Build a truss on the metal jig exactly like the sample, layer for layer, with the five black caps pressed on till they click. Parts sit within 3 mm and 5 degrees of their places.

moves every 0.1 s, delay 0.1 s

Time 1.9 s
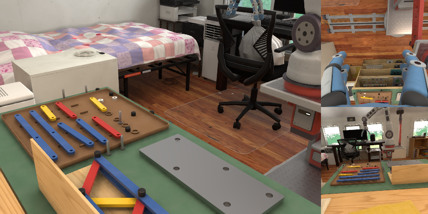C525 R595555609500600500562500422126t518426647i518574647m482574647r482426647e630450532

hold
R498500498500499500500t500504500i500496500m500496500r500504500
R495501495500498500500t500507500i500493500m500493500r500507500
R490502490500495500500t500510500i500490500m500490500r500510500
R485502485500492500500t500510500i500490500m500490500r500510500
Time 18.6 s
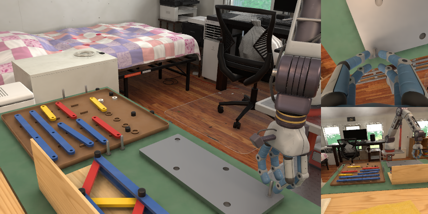C525 R572615400501600500461500592017t518484646i518517646m482516646r482484646e603488460

Rm500501500
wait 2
R500498501
R500495501
R500490500
R500486500
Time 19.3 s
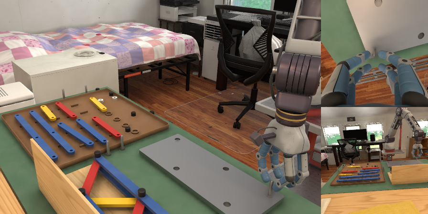C525 R572614400501600500461500592017t518484646i518517646m482517646r482484646e603487461

R500483500
R500483500
R500484500
R500485499
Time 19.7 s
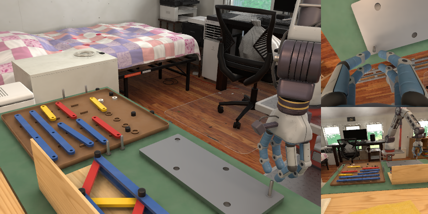C525 R572607400501600500461500592017t518484646i518517646m482517646r482484646e605485464

R500489500
R500493500
hold
hold
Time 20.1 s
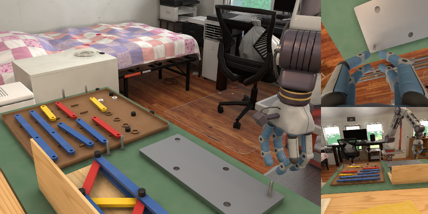C525 R572603400501600500461500592017t518484646i518517646m482517646r482484646e606483466

R500500500
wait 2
B500494500
B500483500
B500470500
B500458500
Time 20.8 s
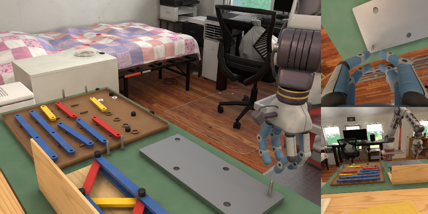C525 R570603402501600500461500592017t518484646i518517646m482517646r482484646e604483468

B500449500
B500441500
B500436500
B500434500
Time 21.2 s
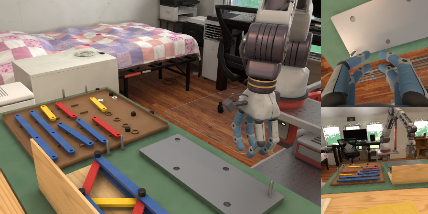C525 R556603421501600500461500592017t518484646i518517646m482517646r482484646e587483490

B500434500
B500436500
B500440500
B500448500
